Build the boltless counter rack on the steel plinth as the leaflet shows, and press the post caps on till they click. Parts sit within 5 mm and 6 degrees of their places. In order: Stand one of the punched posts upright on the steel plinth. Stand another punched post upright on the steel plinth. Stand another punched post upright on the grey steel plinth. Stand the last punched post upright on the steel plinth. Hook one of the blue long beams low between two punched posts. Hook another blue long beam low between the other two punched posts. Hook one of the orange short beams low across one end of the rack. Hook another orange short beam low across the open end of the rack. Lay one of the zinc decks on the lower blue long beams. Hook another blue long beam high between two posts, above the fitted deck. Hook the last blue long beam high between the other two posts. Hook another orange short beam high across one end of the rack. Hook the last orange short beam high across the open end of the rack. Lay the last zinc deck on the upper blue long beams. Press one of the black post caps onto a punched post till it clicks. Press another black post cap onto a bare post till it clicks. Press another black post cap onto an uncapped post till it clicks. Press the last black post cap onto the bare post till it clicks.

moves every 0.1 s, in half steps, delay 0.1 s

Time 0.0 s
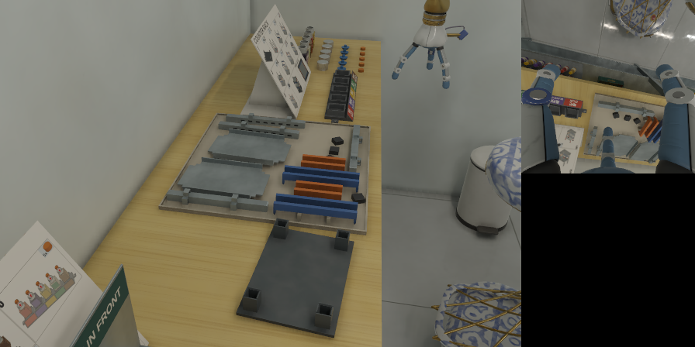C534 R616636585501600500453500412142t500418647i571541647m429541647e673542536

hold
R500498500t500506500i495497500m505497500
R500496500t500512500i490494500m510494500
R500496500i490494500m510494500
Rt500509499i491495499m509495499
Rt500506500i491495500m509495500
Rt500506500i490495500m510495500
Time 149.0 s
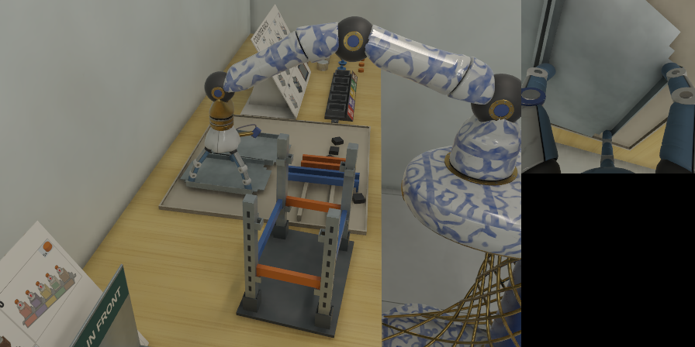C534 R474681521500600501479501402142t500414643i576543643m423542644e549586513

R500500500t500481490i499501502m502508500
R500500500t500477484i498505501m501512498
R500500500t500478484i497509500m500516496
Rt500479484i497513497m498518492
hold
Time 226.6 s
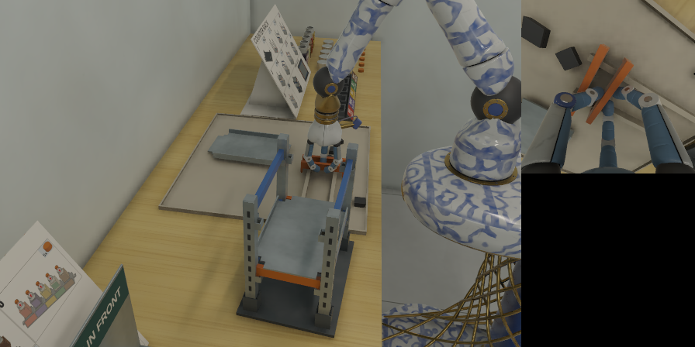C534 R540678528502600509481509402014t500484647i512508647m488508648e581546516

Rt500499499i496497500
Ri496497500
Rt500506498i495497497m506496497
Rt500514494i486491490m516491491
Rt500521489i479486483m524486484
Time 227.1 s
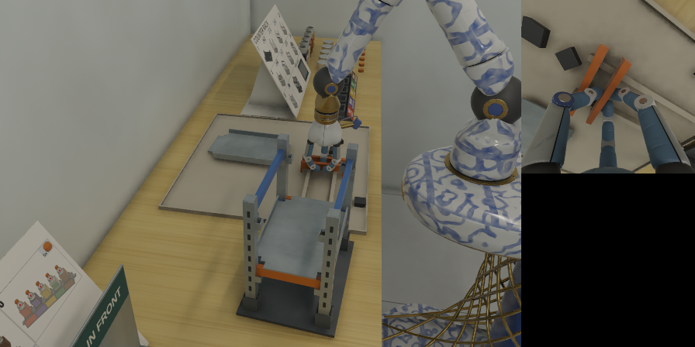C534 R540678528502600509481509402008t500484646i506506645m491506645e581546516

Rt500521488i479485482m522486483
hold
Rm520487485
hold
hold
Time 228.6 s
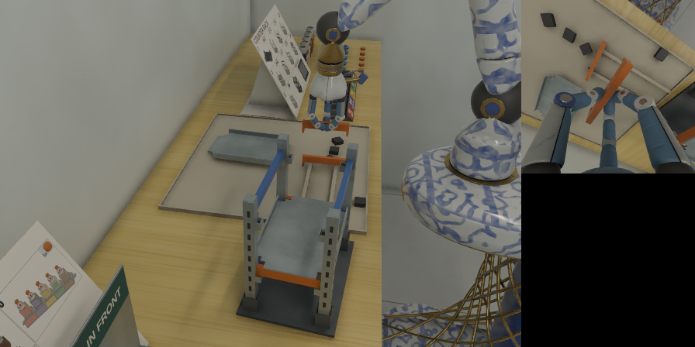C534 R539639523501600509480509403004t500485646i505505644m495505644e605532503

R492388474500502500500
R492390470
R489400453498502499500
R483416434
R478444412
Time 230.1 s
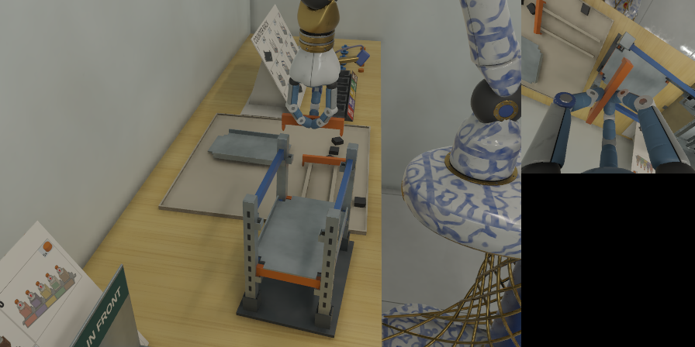C534 R521607451502600508475509403004t500485646i505505644m495506644e589537489

R475500386496502503500
R474498388
R474498388499502502500
R472498387499502502500
R473500394497502501500
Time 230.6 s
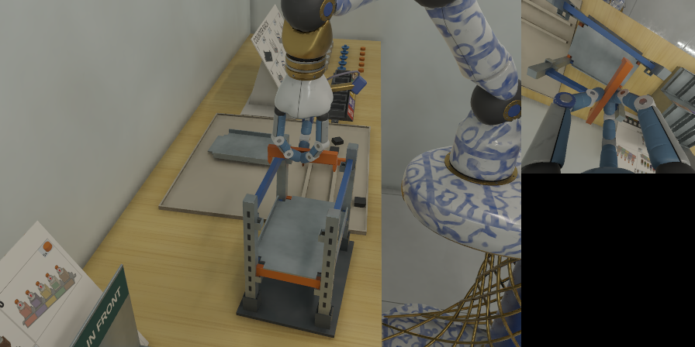C534 R514607420501600508474508404004t500485646i505505644m495506644e572551470

R481514420
R487526449
R493518477
R496506494
hold
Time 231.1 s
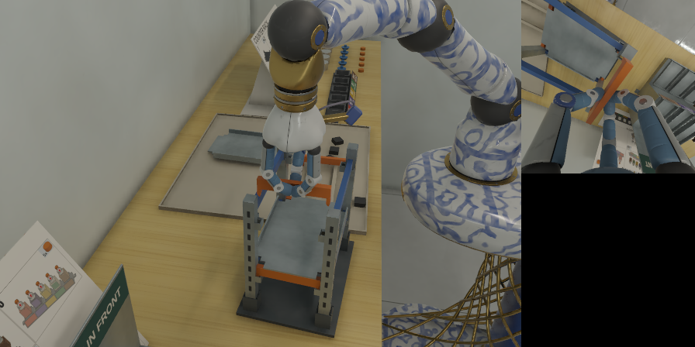C534 R511611407501600507473507404004t500485646i505505644m495506644e568562459

R500498500499500502500
R500498500
hold
hold
hold
R499510502499502502500
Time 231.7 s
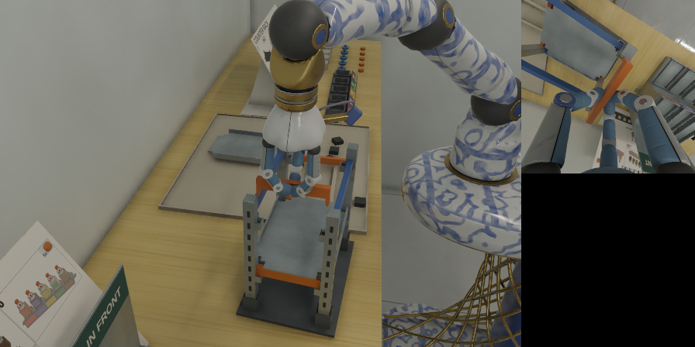C534 R511611407500600507473507404004t500485646i505505644m495506644e568561459

R497520501498504504500
R497524501
R499524502
R499528502
R500532500
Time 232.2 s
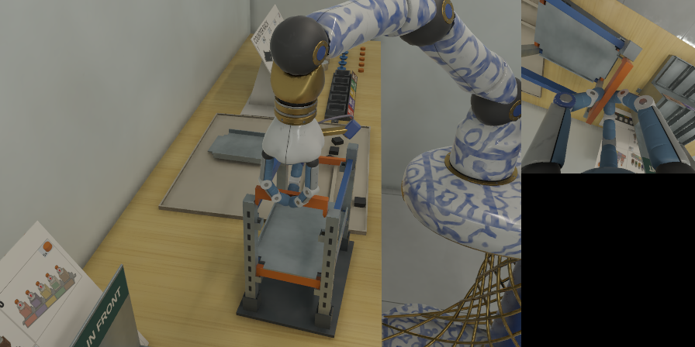C534 R510617407499600506471506404004t500485646i505505644m495506644e568560462

R500532500
R500530500
R502526501
R502522501
R500518500
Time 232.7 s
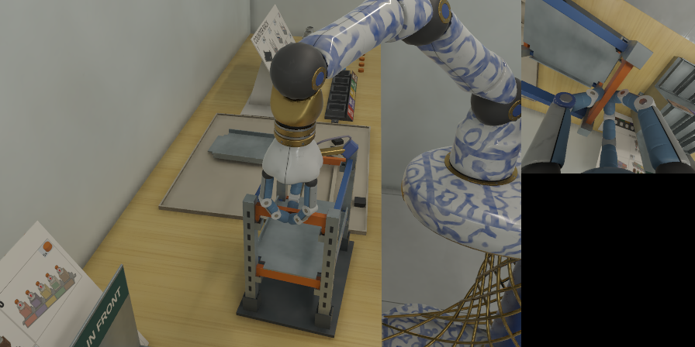C534 R510626407499600506471506404004t500485646i505505644m495506644e567560463

R499516502
R499510502
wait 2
R500500500t500515492i484489488m515490489
Rt500505498i494496497m505496497
Rt500499500i501500500m499500500
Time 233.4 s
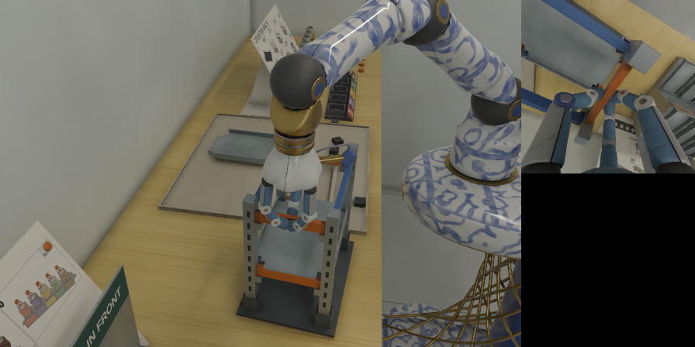C534 R510628407499600506471505404005t500485646i505506645m494506644e567560463

Rt500499500i501501500m499501500
Rt500499500i502501500m499501500
Rt500498499m498501499
Ri502501499
Rt500498499
Rt500499500m499500500
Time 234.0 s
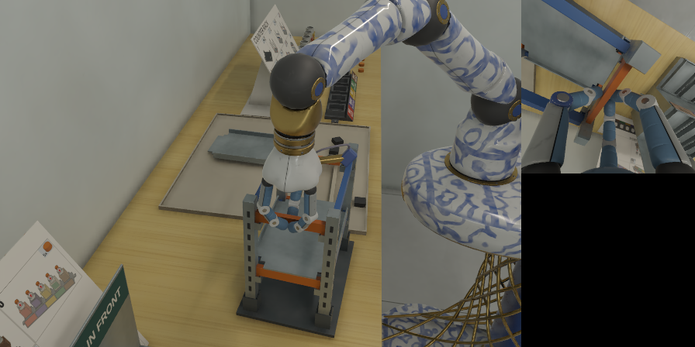C534 R510628407499600506471505404012t500481645i508508644m492507643e567560463

Rt500501501i505502501m495501502
Rt500501501i506502502m494502503
Ri506501502m494502503
hold
R502494501t500499500i504501501m497501501
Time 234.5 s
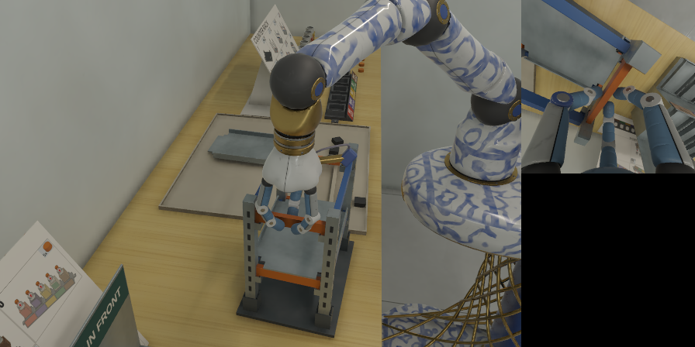C534 R510628407499600506471505404019t500482646i515509646m486509646e567560463

R502472505m497501500
R503450512498500499500
R509442537498498499500t500499500
R515446565498496499500
R521460590e534442576
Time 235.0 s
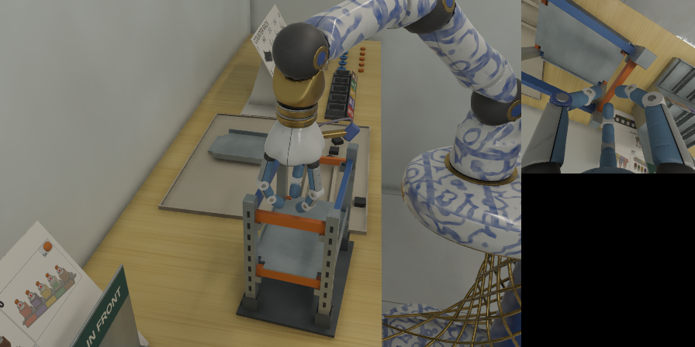C534 R512616415499600505473504404024t500480646i517510647m483510646e571553470

R525476605498498499500
R526490612
R527496615
R527500615501498498500
R528500618
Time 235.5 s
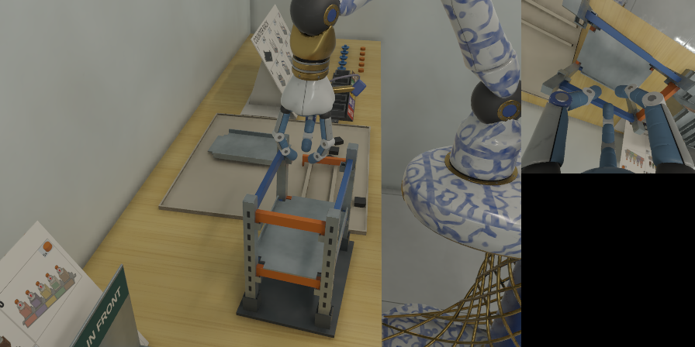C534 R519613445499600503474503403024t500480646i517510647m483510646e587538489

R528500618501498498500
R527500615
R525500614499498497500
R525500614
R527500615
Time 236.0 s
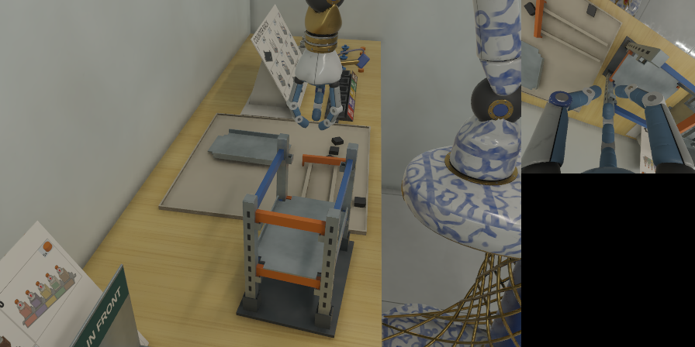C534 R527613477499600502476501403024t500480646i517510647m483510646e604531495

R527498615
R525498614
R525500614500498500500
R525504614
R527514610503498499500
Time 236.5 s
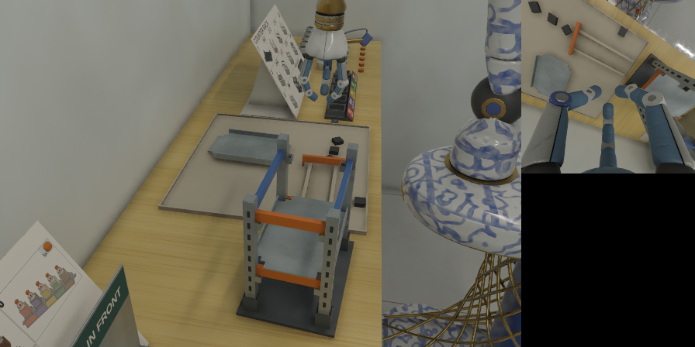C534 R534614508499600501477500403024t500480646i517510647m483510646e613529496

R524540598
R517566584501498498500
R513592562
R509606542
R506612529
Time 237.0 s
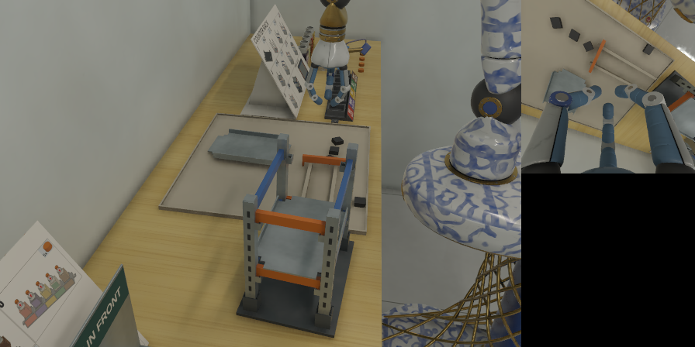C534 R539633529500600500478500402024t500480646i517510647m483510646e607531505

R505614527502498501500
R504614524499498502500
R504610524
R506594520
R504574515
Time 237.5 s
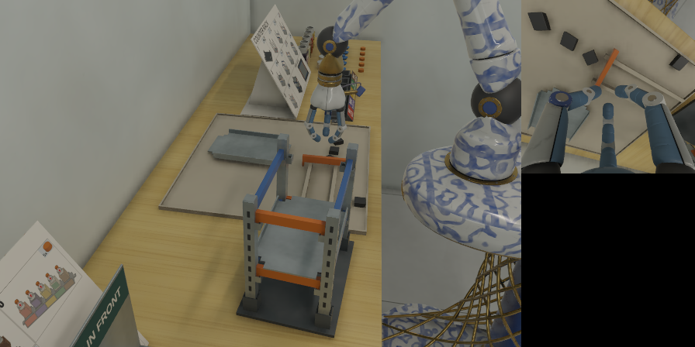C534 R541663536500600499479499402024t500480646i517510647m483510646e593540518

R501542507
hold
hold
hold
hold
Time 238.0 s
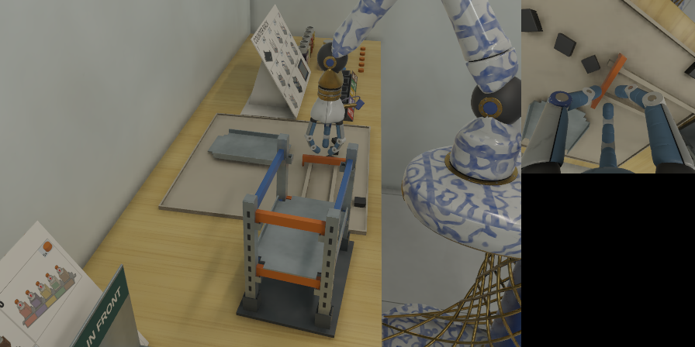C534 R541668537500600500479500402024t500480646i517510647m483510646e590542520

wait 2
R501514498500498500500
R501528498
R500532500
R500526500
R501524498
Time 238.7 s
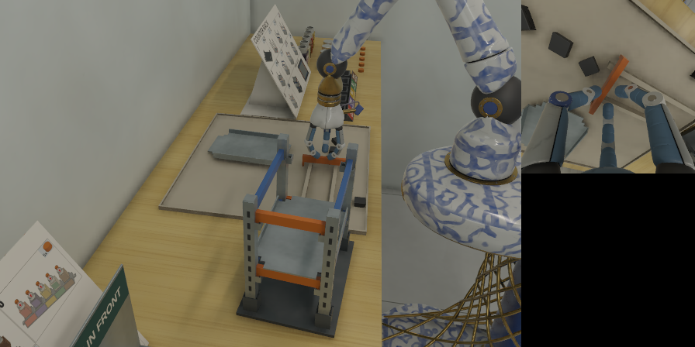C534 R542674536500600500480500402024t500480646i517510647m483510646e586545522

R500524500
hold
R500504500
hold
hold
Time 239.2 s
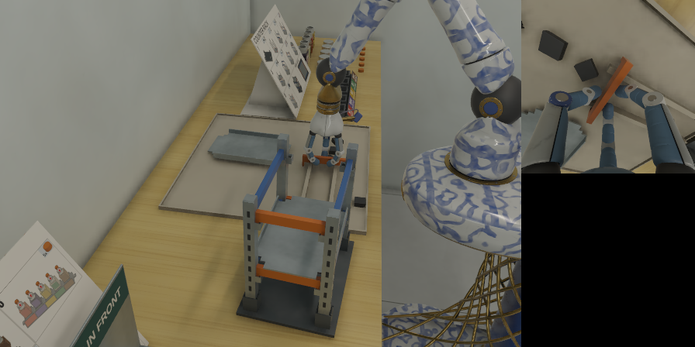C534 R542678536500600500480500402024t500480646i517510647m483510646e584547523

Rt500502500i497498500m502499500
Rt500504500i496497500m504498500
Rt500504500i496497500
Rt500504500i495497500m504498500
Rt500505500i495497500m504497500
Rt500499500i499500500m504497500
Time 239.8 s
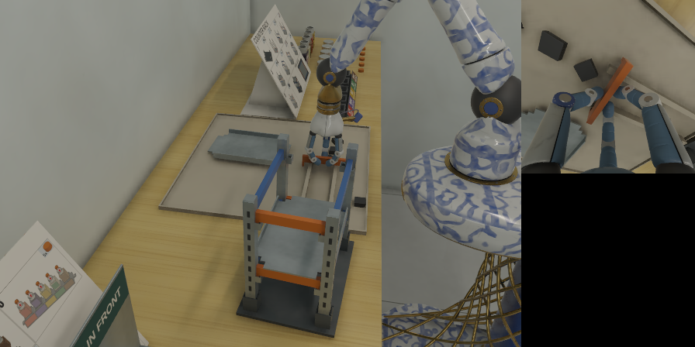C534 R542678536500600500480500402016t500484647i513508647m486508647e584546523

Rt500499500m504497500
Rm505497499
Rt500501499i499498499m501499499
Rt500510496i489493494m509494494
Rt500518491i479488487m517489487
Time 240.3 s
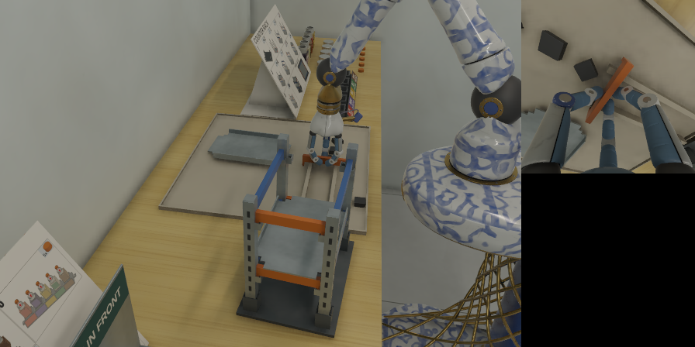C534 R542678536500600500480500402013t500483647i512507647m490506647e584546523

Rt500523487i475485481m523485481
Ri481486485m519485484
Ri480486484m521486484
Rt500520489
hold
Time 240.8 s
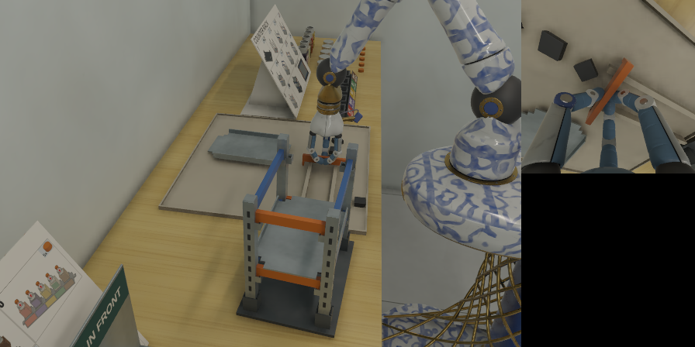C534 R542678536500600500480500402004t500485646i505506644m494506644e584546523

hold
R500486500
R500472500
R502454501
R501440498
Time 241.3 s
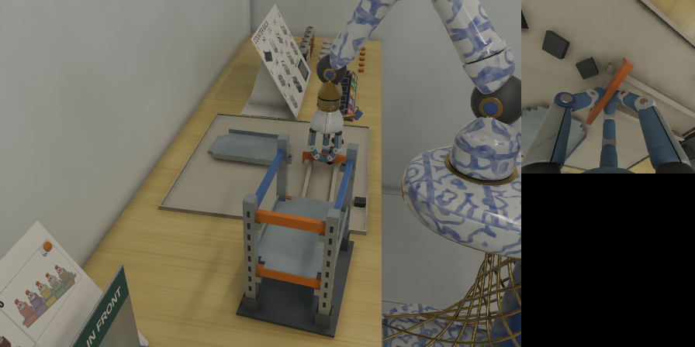C534 R542674536500600500480500402004t500485646i505506644m495506644e588543522

R496430480
R493424459501502498500
R489428435
R485434420501502498500
R482436412501504498500
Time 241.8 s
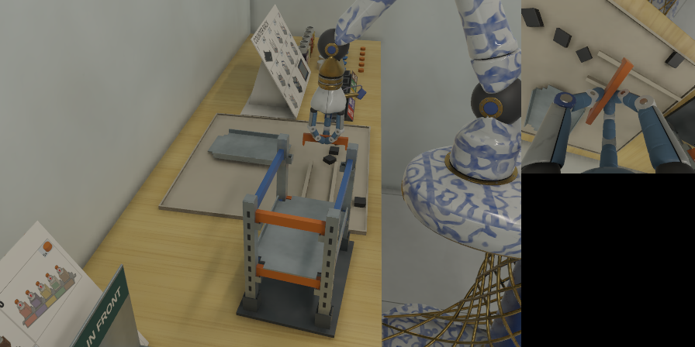C534 R540654526500600501479501402004t500485646i505506644m495506644e598535509

R481438409
R481438409
R482436412501502498500
R483436410
R483438410
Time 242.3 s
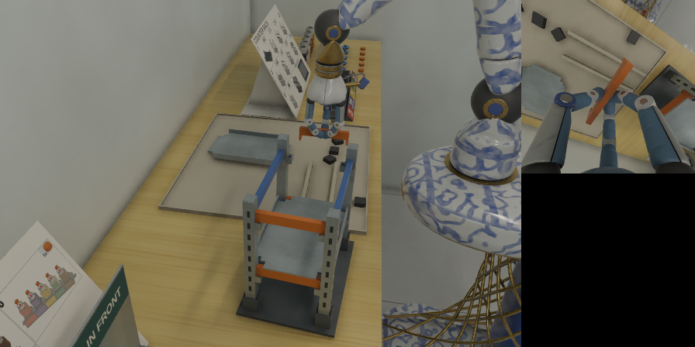C534 R535637502501600503476503403004t500485646i505506644m495506644e604531498

R482438412500502500500
R482436412
R482436412499502497500
R482436412499502497500
R482438412501502498500
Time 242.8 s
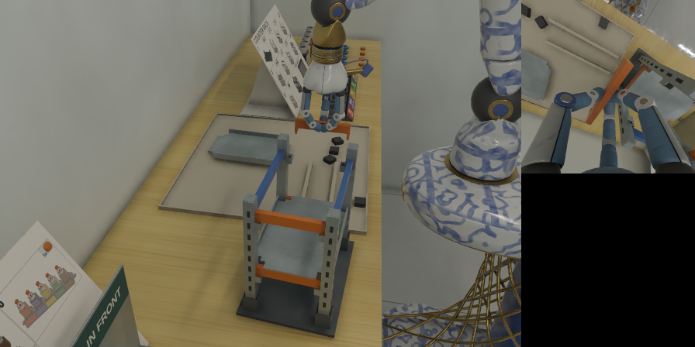C534 R530619477502600504475504403004t500485646i505506644m495506644e604531493

R483444414
R487470434500502500500
R491498458
R494506480
R498502495
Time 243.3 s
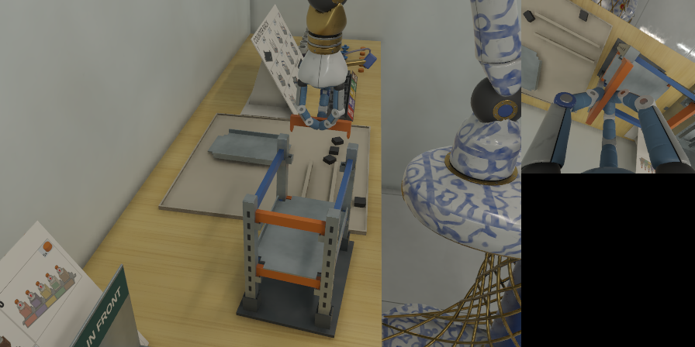C534 R526611460502600505473506404004t500485646i505506644m495506644e598533491

hold
hold
hold
hold
hold
R497510501502502501500
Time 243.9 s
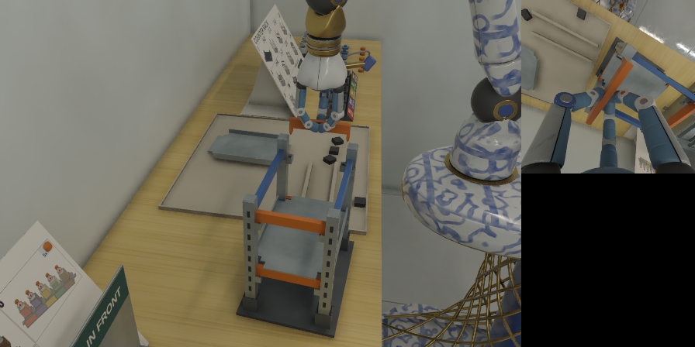C534 R526611460502600505473505404004t500485646i505506644m495506644e598533491

R496520503
R497524501499502502500
R499526502
R500528500
R500532500
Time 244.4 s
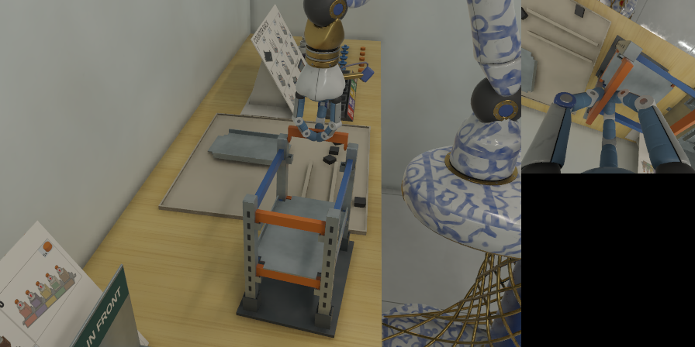C534 R526618460501600505472505404004t500485646i505506644m495506644e596534491

R500532500
R500530500
R500526500
R499520502
R501518503
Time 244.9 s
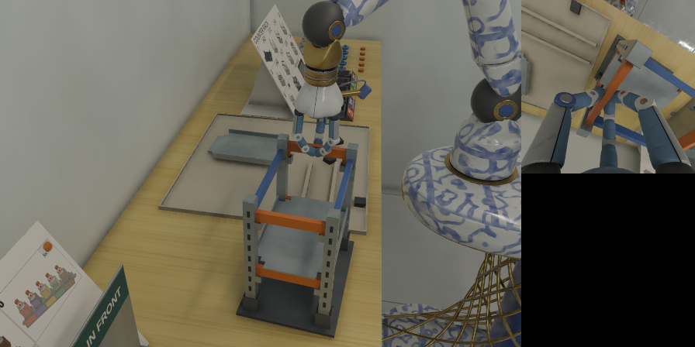C534 R526625460501600505472505404004t500485646i505506644m495506644e594535491

R502518501
hold
R500502500
R500500500
hold
Rt500516492i485489489m516489489
Rt500505498i494496497m506496497
Rt500499500i501500500m499500500
Rt500499500i501501500m499501500
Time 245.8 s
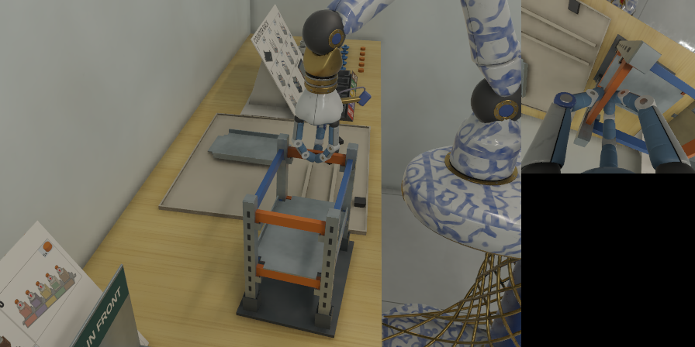C534 R526628460501600505472505404005t500484646i506506645m494506645e593535491

Rt500499499i501501499m499501499
Rt500498499i502501499m498501499
Rt500497500
Rt500498500
Rt500499500
Rt500501500i504502501m495502501
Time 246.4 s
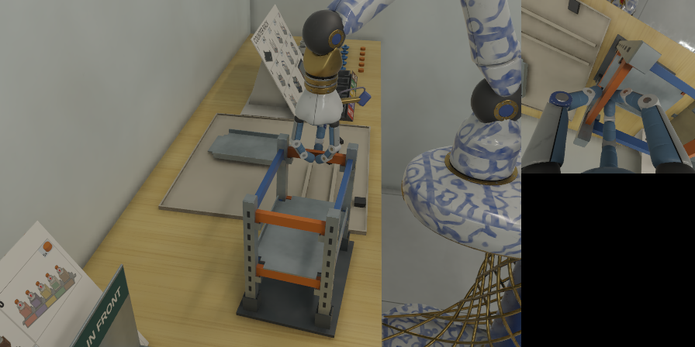C534 R526628460501600505472505404012t500480646i509508644m492508644e593535491

Ri506502502m494502502
Ri506502502m494502502
Ri505501502m496501502
R500496500t500497500i506502501m495502501
R499474502t500491501i509504501m491504501
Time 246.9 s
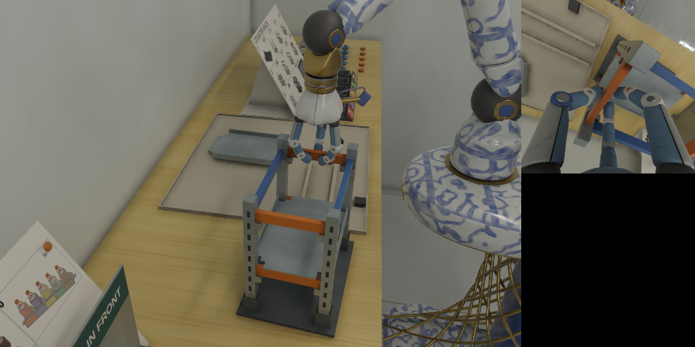C534 R526628460501600505472505404021t500481646i516510646m485510646e593535491

R497448505t500486500i513507500m487507500
R495430515t500483500i516509500m484509500
R491420524497500501500t500482500i517509500m483509500
R483414541496498500500t500481500i517510500m483510500
R476416559496498500500t500485500i514508500m486508500
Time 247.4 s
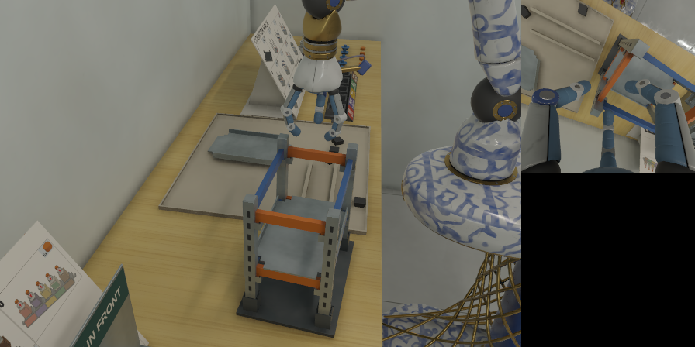C534 R524609466500600503472503404068t500457647i536521647m464521647e599533492

R466438579496498500500
R460464596
R456484605497500501500e476512537
R455496607497500501500
R459500609497500501500
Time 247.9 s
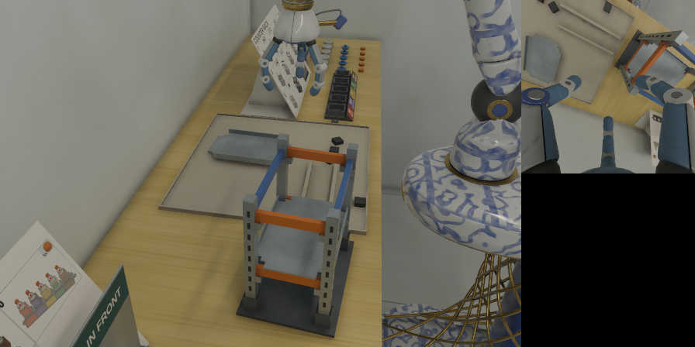C534 R513599491500600499473499404088t500448646i545526647m455526647e595535500

R465500610
R473500611499500502500
R481500613497500501500
R489502615497498501500
R495506613496498503500
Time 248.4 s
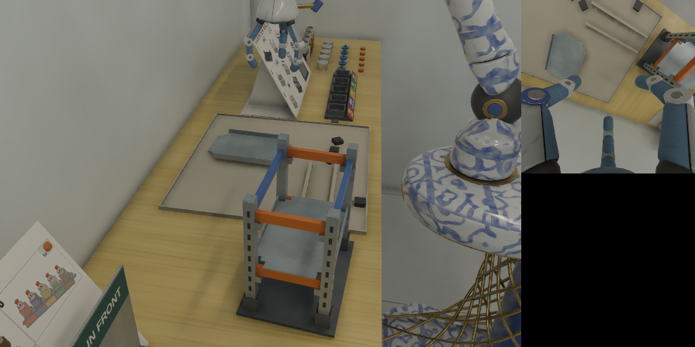C534 R507599522500600496474496404088t500448646i545526646m455526647e588540512

R495522608
R489544597499500502500
R479572572499500502500
R473594547
R471604528499500502500
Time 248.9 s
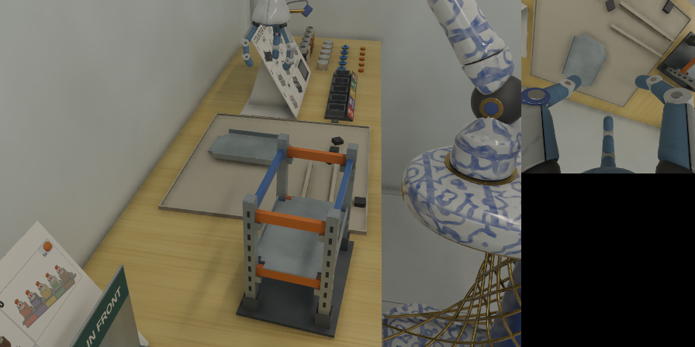C534 R503615545499600493474493404088t500448646i545526646m455526647e581549523

R471608519
R470610517499500502500
R470608517
R470608517
R470608517499500502500
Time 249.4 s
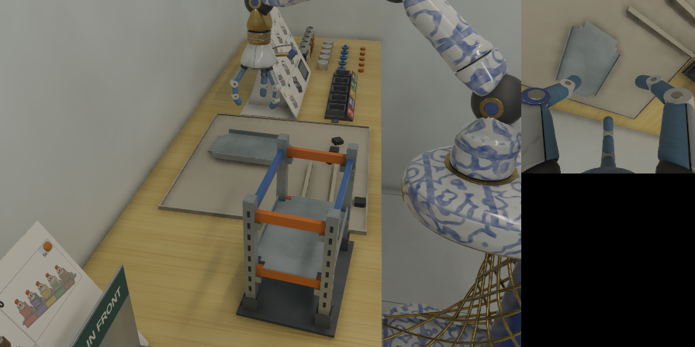C534 R495644550499600492475492404088t500448646i545526646m455526647e571562530

R470610517
R470606517499500502500
R474590512
R480570508
R489538504
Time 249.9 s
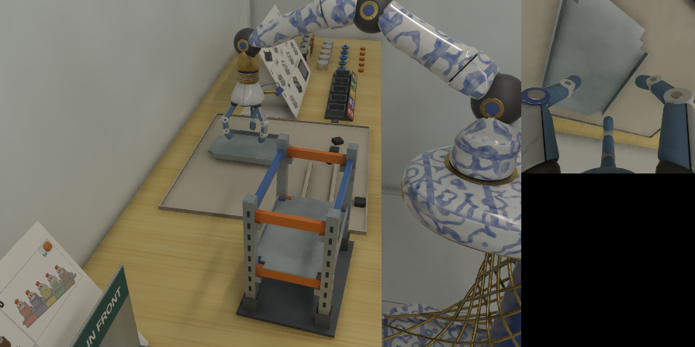C534 R488670555499600490475490404088t500448646i545526646m455526647e562580535

R496512500
hold
hold
hold
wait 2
Rt500488501i499499500m501499500
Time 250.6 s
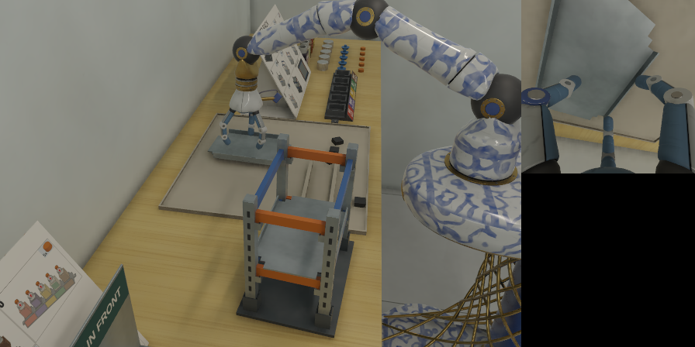C534 R488672555498600491475491404088t500448646i545526646m455526647e561581535

Rt500486500
Rt500482498
Rt500484497
Rt500487498
Rt500491499
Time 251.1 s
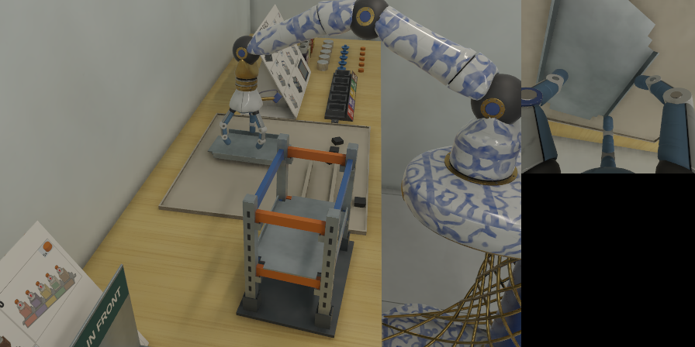C534 R488672555498600491475491404102t500425645i544525647m456525647e561581535

Rt500492499
Rt500492499
Rt500492498
Rt500492498
Rt500492497
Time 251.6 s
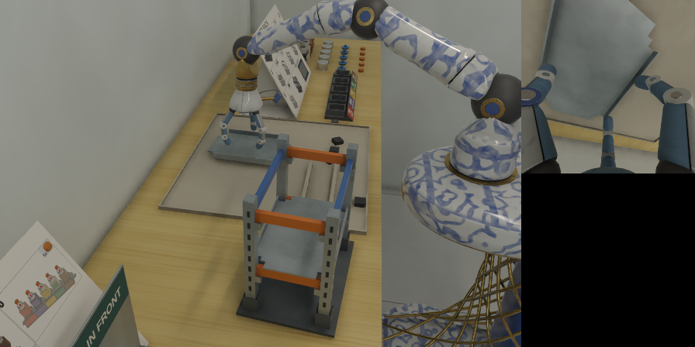C534 R488672555498600491475491404110t500413643i544525647m456525647e561581535

Rt500493497
R500500500t500493497
R501508498502500501500t500494497
R502518496504500500500t500494497
R501522494505500498500t500495497
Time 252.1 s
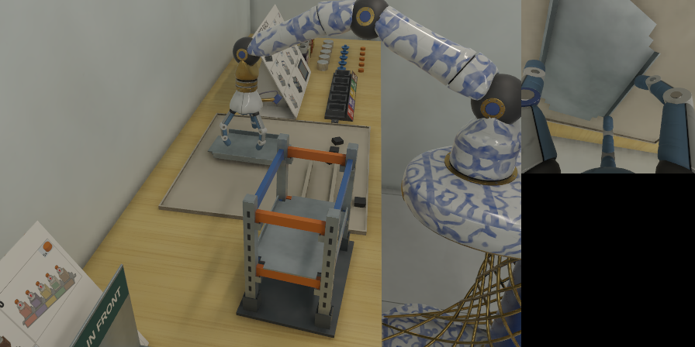C534 R488674554498600492475492403117t500402638i544525647m456525647e561581534

R502520492
R500512496503500499500
hold
hold
Rt500501500
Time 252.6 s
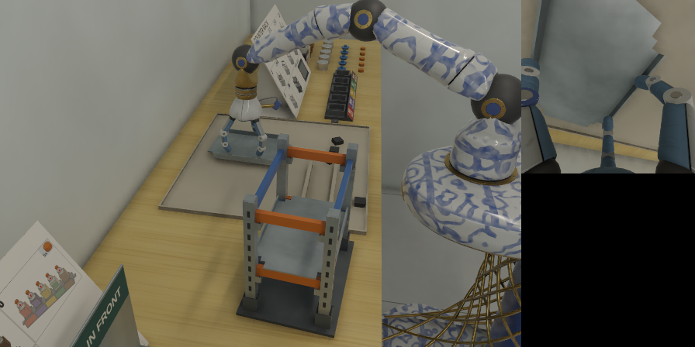C534 R488677554499600495475494403119t500400636i544525647m456525647e560582533

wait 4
R503506499
R503514499499500502500
R500514500
R498512499
R500510500
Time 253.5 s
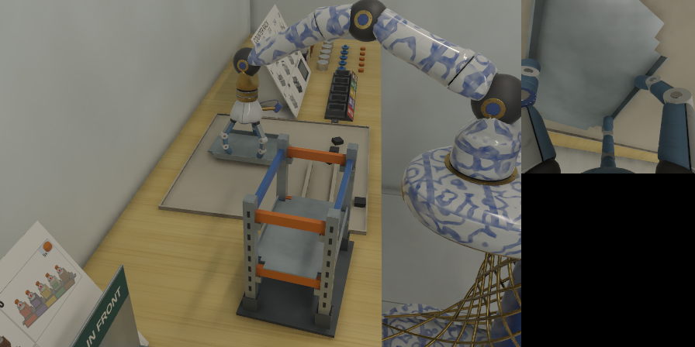C534 R488679553498600494475494403119t500399636i544525647m456525647e560582534

R500512500498500499500t500504503
Rt500511508
Rt500513509i499501500
Rt500513509
Rt500514509
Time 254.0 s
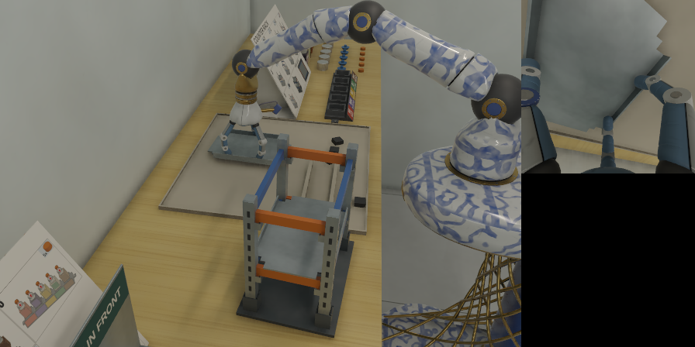C534 R488680554499600496475496403118t500400637i544525646m456525647e559583533

Rt500512507
Rt500503502
Rt500487491
Rt500479483i500499500
Rt500479482
